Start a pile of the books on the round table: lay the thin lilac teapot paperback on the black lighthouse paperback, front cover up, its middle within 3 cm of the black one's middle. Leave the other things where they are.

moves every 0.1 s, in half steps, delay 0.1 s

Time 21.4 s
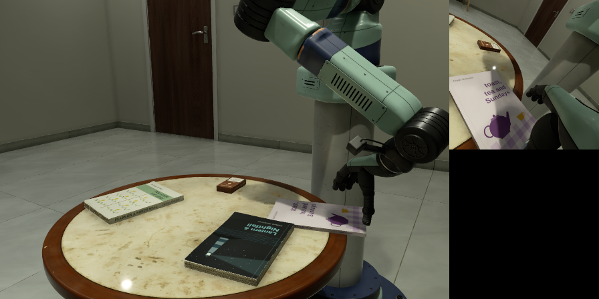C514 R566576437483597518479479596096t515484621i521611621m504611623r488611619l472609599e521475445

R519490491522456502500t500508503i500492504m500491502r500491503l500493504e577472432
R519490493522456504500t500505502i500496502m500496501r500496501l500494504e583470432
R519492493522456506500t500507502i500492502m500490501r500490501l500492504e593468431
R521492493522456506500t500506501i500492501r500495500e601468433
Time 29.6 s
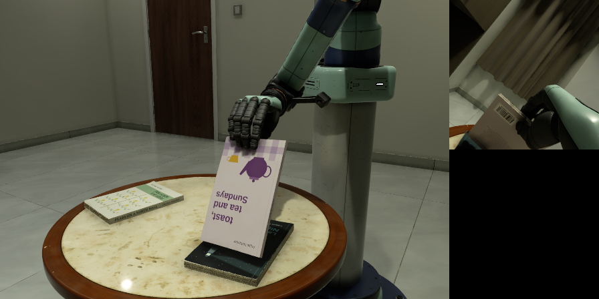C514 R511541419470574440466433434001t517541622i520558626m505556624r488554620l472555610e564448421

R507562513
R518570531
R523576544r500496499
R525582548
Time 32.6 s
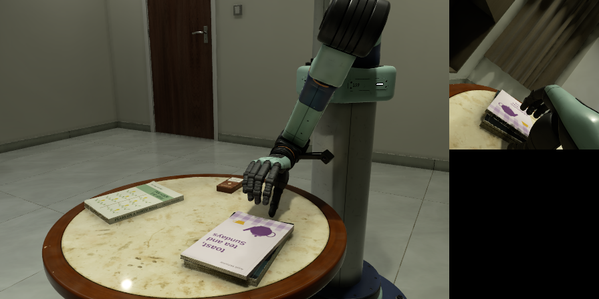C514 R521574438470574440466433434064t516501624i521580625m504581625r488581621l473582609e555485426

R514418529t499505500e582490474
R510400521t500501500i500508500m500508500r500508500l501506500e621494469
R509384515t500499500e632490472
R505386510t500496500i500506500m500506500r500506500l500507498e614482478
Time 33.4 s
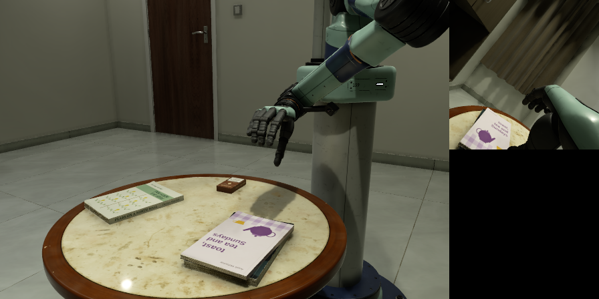C514 R523546443470575440466433434076t515501624i521592625m504592625r488593622l473593608e581480420

hold
hold
hold
hold
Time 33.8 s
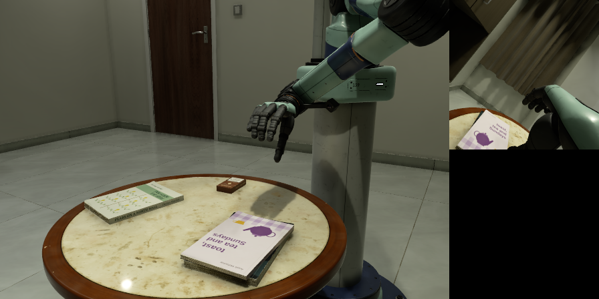C514 R523546443470574440466433434076t515501624i521593625m504592625r488593622l473594608e581480420

hold
hold
hold
hold
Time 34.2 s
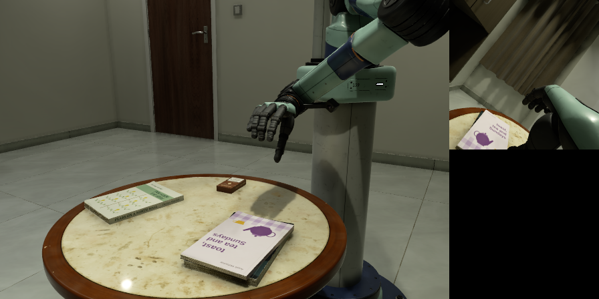C514 R523546443470574440466433434076t515501624i521593625m504592625r488593622l473594608e581480420

hold
hold
hold
hold
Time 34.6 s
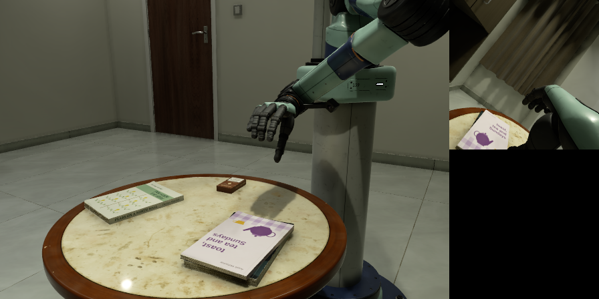C514 R523546443470574440466433434076t515501624i521593625m504592625r488593622l473594608e581480420

done
